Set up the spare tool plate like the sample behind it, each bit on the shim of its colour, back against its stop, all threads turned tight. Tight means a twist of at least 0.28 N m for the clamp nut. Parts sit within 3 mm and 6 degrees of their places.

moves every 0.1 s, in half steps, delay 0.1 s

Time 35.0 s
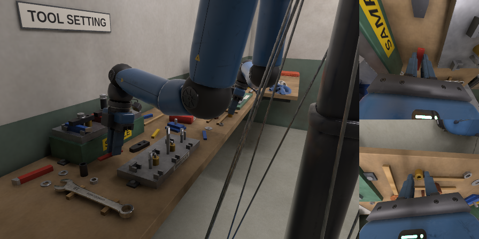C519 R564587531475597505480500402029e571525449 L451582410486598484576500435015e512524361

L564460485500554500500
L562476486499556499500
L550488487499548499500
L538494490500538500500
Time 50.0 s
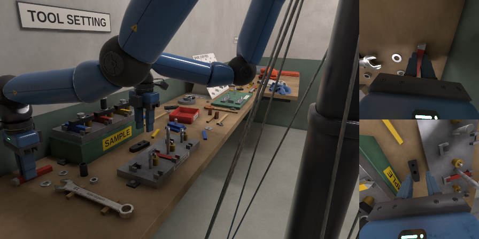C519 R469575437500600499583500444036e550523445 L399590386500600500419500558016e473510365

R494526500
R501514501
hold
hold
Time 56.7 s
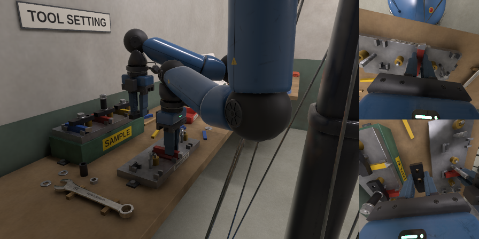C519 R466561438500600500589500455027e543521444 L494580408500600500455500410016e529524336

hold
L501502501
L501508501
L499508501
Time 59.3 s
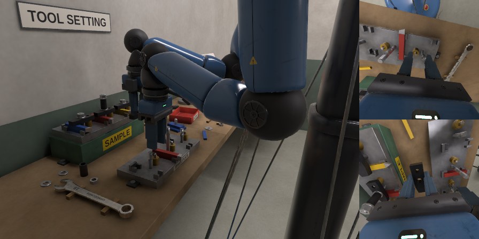C519 R466561437500600500589500455027e543521444 L482569395500600501456501410038e535523336

R548490463499500501500 L390502452
R571488446499500504500 L393502466
R581486437499498504500 L408502476
R581490437499498504500 L428500481
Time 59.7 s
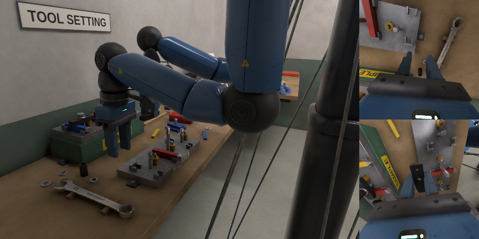C519 R478559428498600500589502455027e552524443 L459570385501600501456501410039e530525346

R567498448497500503500 L451500487
R550506462499500499500 L470500493
R528512480500500494500 L486500497
R511514494501500493500
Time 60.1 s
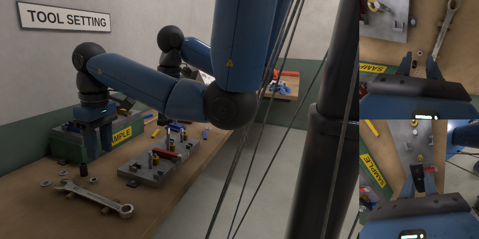C519 R491559417497600499590502456027e564525444 L449570383500600500456500410039e521525351

hold
hold
hold
hold
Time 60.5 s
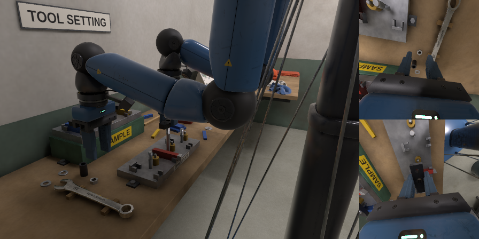C519 R492561417500600500590500456027e564525444 L449570383500600500456500410039e521525351

hold
hold
hold
hold
hold
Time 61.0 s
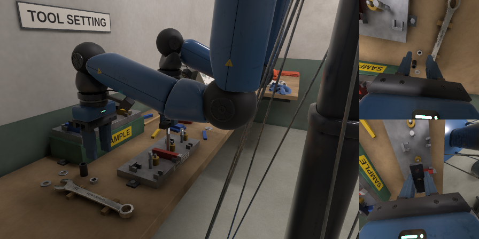C519 R492561417500600500590500456027e564525444 L449570383500600500456500410039e521525351

R500500500
hold
R500500500
hold
hold
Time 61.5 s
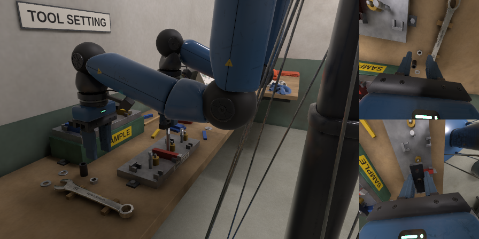C519 R492561417500600500590500456027e564525444 L449570383500600500456500410039e521525351

hold
R501502499
R500506500501500499500
R500508500
R499508499
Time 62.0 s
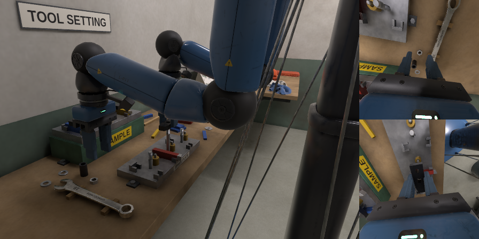C519 R492562417500600500590500456027e564525444 L449570383500600500456500410039e521525351

R500506500
R500504500
R500502500
hold
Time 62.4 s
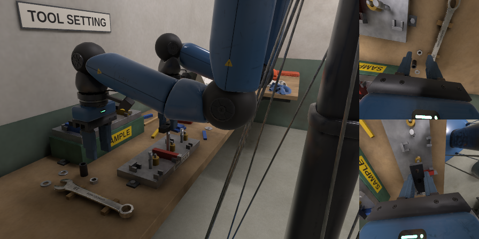C519 R491564417500600500590500456027e564525444 L449570383500600500456500410039e521525351

hold
R501512499
R501526499
R500542500
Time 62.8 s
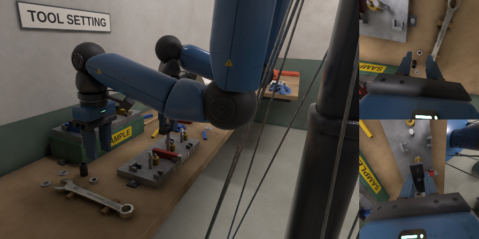C519 R492566417500600500590500456027e564525444 L449570383500600500456500410039e521525351

R500552500
R500546500
R500534500
R500524500
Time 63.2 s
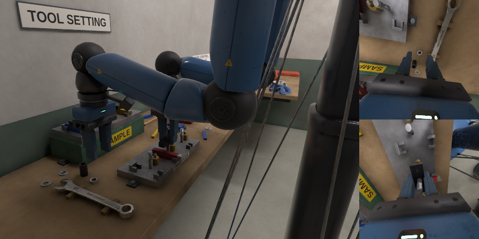C519 R491576417500600500590500456027e566525445 L449570383500600500456500410039e521525351

R500516500
R500510500
R500506500
hold
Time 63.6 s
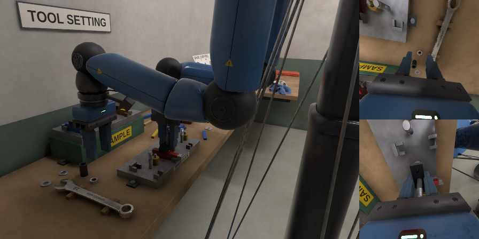C519 R492580417500600500590500456027e566525445 L449570383500600500456500410039e521525351

R500502500500500500500
hold
hold
R500498500500500500500
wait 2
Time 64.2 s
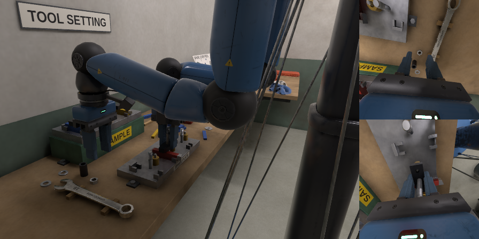C519 R492580417500600500590500456027e566525445 L449570383500600500456500410039e521525351

hold
R500500500500500500510
R500500500500500500508
hold
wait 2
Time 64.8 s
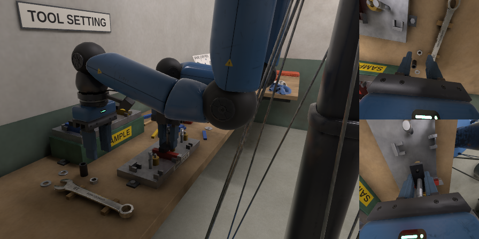C519 R491580417500600500590500456035e566525445 L449570383500600500456500410039e521525351

hold
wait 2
R500488500 L484500499
R500472500 L465502496
R499448499 L435506494
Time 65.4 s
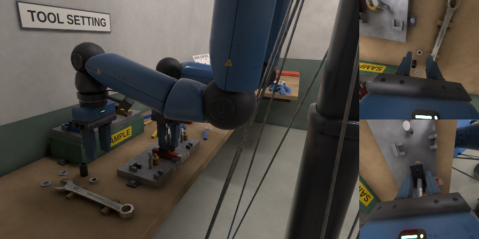C519 R492579417500600500590500456035e566525445 L448570383500600500456500410039e520525351

R499428499499500504500 L410508491
R501422504497500506500 L391512490
R508428514497498506485 L390518488
R524448538496494504500 L411528490
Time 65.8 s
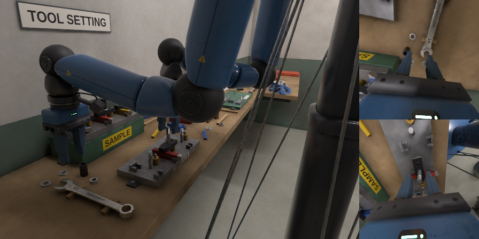C519 R492565417497600498590502456035e566525445 L430572381500600500456500410039e505524356

R538472564496492504500 L439534493
R534494588494488503500 L469532497
R515512600493486499500 L493524501
R487526603493486499500 L501514501
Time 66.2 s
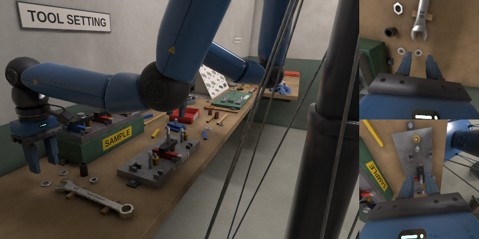C519 R497558430494600494592503462024e575525448 L415579379501600500456500410039e492520359

R463536602493484499500
R447540597490484499500
R437540593490486501500
R439540586492488503500 L500500500
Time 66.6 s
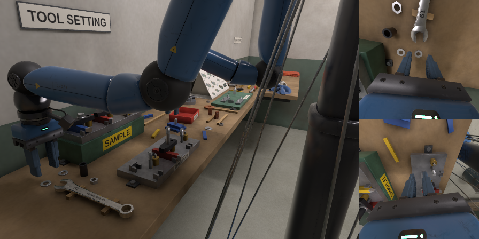C519 R492564452497599486596499472020e570525447 L415581379500600500456500410039e492520359

R449544576494490503500
R464546555497492503500
R479546532499496501500
R489538514
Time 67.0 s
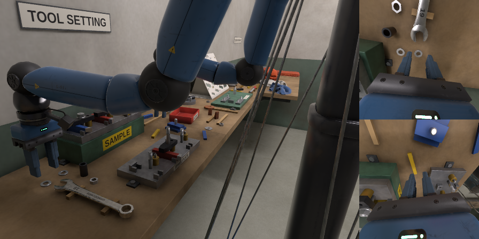C519 R481574468496598480598500480020e557524452 L415581380500600500456500410039e492520358

R497526503
R499512499
hold
hold
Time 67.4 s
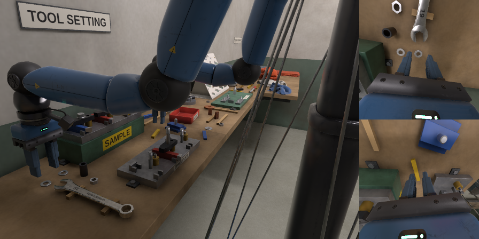C519 R479580470496598479598500481020e556524453 L415581379500600500456500410039e492520359

hold
L497512503
L493526504
L490538504
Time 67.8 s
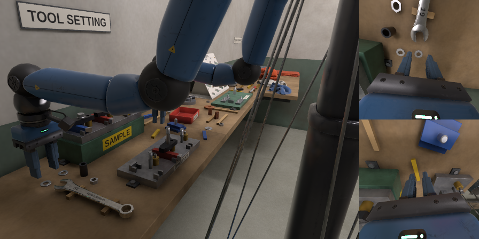C519 R479580470496598480598500481020e556524453 L415583380500600500456500410039e492520359

L490546504
L493538504
L499524501
hold
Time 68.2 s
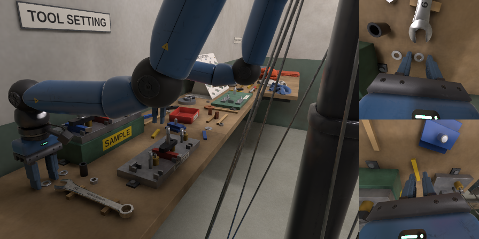C519 R479580470496598480598500481020e556524453 L413591381500600500456500410039e489518360

L500502500
hold
L500500500500500500482
hold
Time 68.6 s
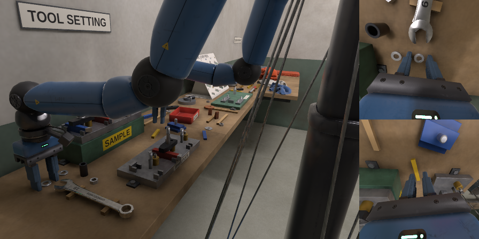C519 R479580470496598480598500481020e556524453 L413592381500600500456500410039e489518360

hold
hold
hold
hold
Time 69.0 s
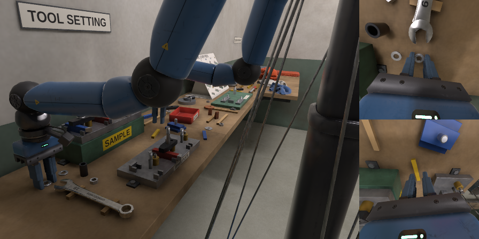C519 R479580470496598480598500481020e556524453 L413592381500600500456500410025e489518360

L500500500500500500492
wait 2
R497512503 L500486500500500500504
R493526504 L501468501
R490538504 L511444506
R490544504 L528424511
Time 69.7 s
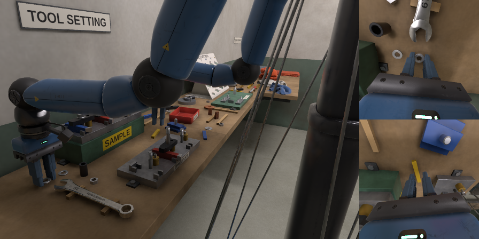C519 R478583470496598480598500481020e555524453 L413589381500600500456500410025e489519360

R496538504 L556422526
R500524503500500500488 L585430540
L603448547
L612464550
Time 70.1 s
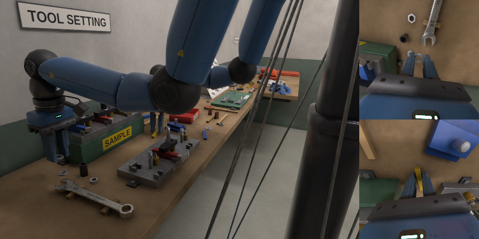C519 R477591471497598479598499481020e553523454 L424573386499600500456500410025e499522359

R500500500 L614474553
L614478553
R499500499500500500495 L614478553501500499500
L614478553
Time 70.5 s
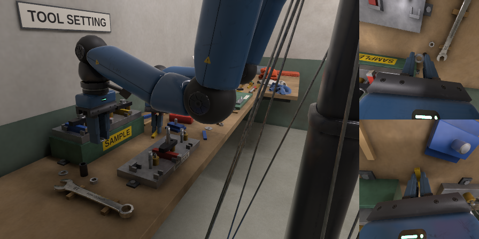C519 R477591471496598479598499481011e553523454 L449566397499600500456499410025e515525355

L613480554503500500500
L612482553
L605484548503500500500
L592488544
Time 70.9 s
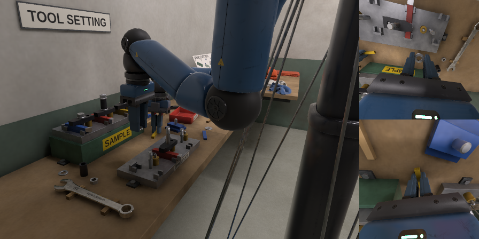C519 R477591471496598480598499481011e553523454 L473561409498600501456500410025e523525349

L573496534503500497500
L554504526
L530510513500500497500
L511514503496500496500
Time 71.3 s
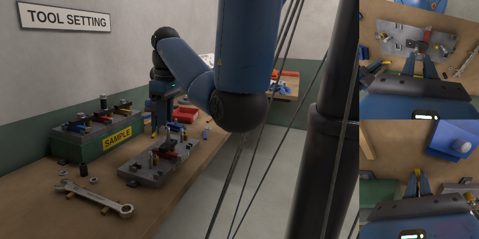C519 R477591471497598480598499481011e553523454 L490560416499600502456501410025e524525346

hold
hold
hold
L501500501
hold
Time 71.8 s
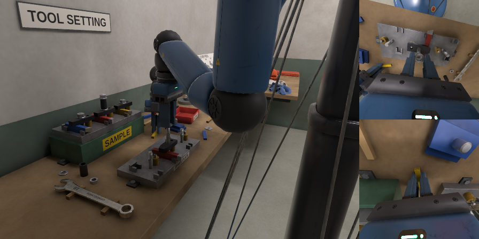C519 R477591471497598479598499481011e553523454 L491562416500600500456500410025e524525347

hold
hold
R500488500
R500474500
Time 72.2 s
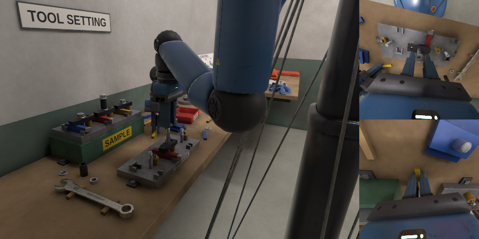C519 R477591471497598479598499481011e553523454 L491562417500600500456500410025e524525347

R504466499500508500500
R510460496500520500500
R523458489500544500500
R531460483500568500500
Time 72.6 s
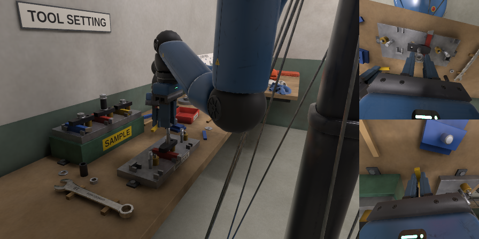C519 R478583471494598480595500469011e555524453 L491562417500600500456500410025e524525347

R535468482500580500500
R535476485500584500500
R530482487499578501500
R524486490499570501500
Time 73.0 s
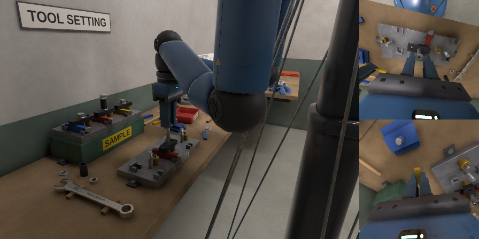C519 R486577467484598488561500421011e569525448 L491562417500600500456500410025e524525347

R524488490500568500500
R528488489499572499500
R534486486499578499500
R537482486500582500500
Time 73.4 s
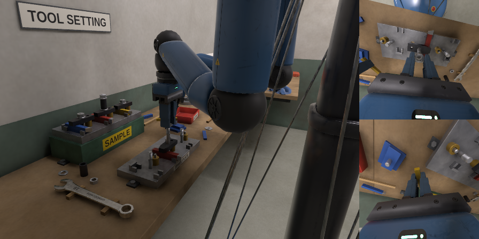C519 R492574465480598498511500401011e579525444 L491562417500600500456500410025e524525347

R535484487500572500500
R531486489500558500500
R523490492500540500500
R514494494500524500500
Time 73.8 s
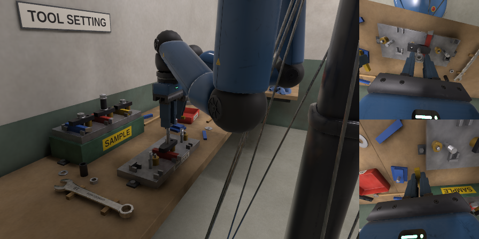C519 R499570462481598508463500407011e588524444 L492562417500600500456500410025e524525347

R507498496500512500500
hold
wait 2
L500500500
L500502500
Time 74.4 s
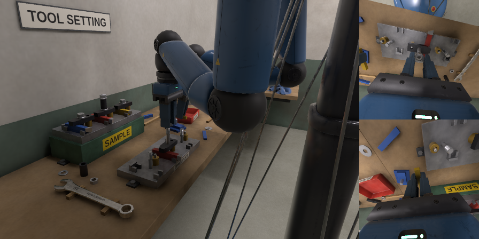C519 R500570461481598510455500410011e590523444 L491562417500600500456500410025e524525347

L500506500
L500508500
R500498500 L500508500
L500508500
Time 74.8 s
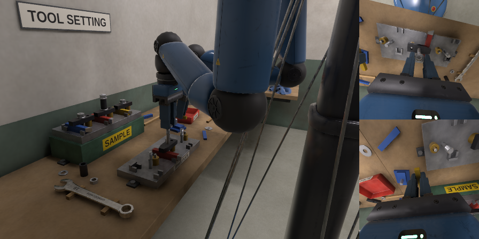C519 R500570461482598510455500410011e590523444 L491563417500600500456500410025e524525347

L500506500
hold
hold
hold
L500516500
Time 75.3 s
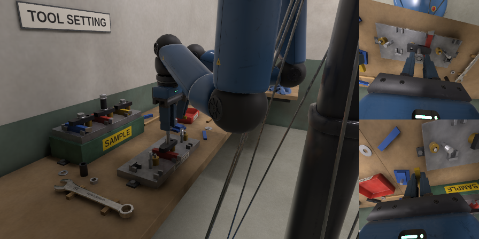C519 R500570461482598510456500410011e590523444 L491564417500600500456500410025e524525347

L500532500
L500542500
L501542499
L501536499
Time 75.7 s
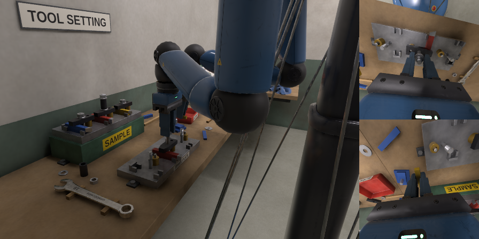C519 R500570461482598510456500410011e590523444 L491570417500600500456500410025e525525346

L500524500
L500514500
L500510500
hold
